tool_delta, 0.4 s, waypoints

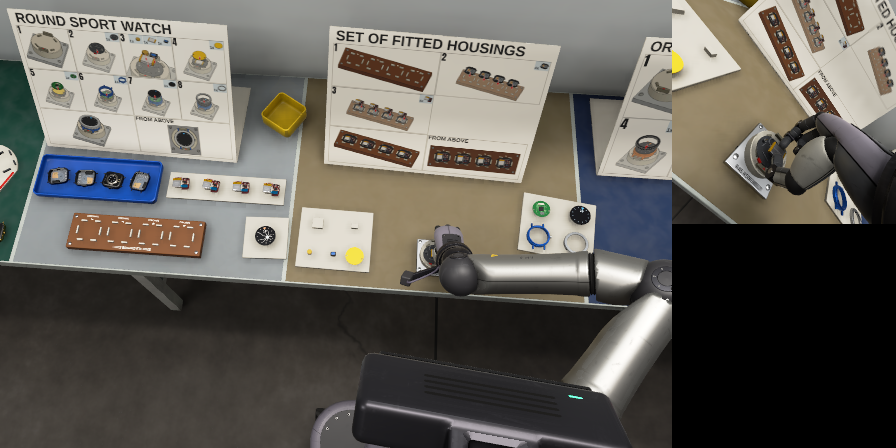R 187 1126 379, 0 100 0, 8 0 100, 5, tips 15 25 91, 16 48 92, 5 38 55, -8 35 49. Base. Camera 1165, -1 93 36, 100 1 0

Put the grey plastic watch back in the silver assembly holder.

R529511490500500501495t501505498i500496499m500500500r500500500 B500500500
